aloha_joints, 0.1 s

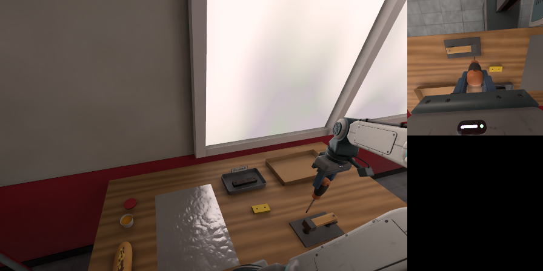R joints 114 32 71 106 -32 68 -31, 276 -397 274, -2 2 -100, 2 100 2, 33. Torso joints 600. Base. Camera 8 125 769, 78 -24 -57, -29 -96 0
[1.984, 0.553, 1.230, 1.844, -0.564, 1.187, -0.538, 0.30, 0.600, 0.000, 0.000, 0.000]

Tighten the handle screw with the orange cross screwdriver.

[2.012, 0.605, 1.274, 1.819, -0.617, 1.217, -0.688, 0.00, 0.600, 0.000, 0.000, 0.000]
